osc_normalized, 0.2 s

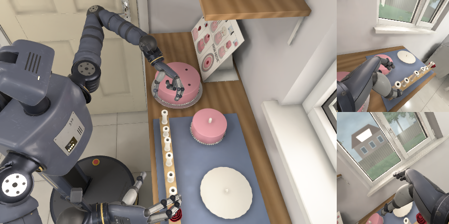R 492 -119 338, 37 91 -21, 92 -32 21, 96, tips 15 -12 123, 21 106 124, 4 106 125, -13 107 122, -28 104 102. L 383 280 198, 11 -75 -66, -99 -15 0, 69, tips 15 -4 124, 24 -86 126, 6 -90 125, -10 -40 66, -21 -39 60. Base. Camera 571 -316 980, -16 55 -82, 95 31 2

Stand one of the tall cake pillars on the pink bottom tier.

[0.000, 0.000, 0.000, 0.000, 0.000, 0.000, -1.00, 0.000, 0.000, 0.000, 0.000, 0.000, 0.000, 0.000, 0.000, 0.000, 0.000, 0.000, 0.000, 0.000, 0.000, 0.000, 0.032, 0.001, -0.169, 0.020, -0.007, -0.177, 0.04, 0.000, -0.061, -0.001, 0.003, 0.036, 0.000, 0.000, 0.041, 0.000, 0.000, 0.000, 0.000, 0.000, 0.000, 0.000, 0.000, 0.000, 0.000]
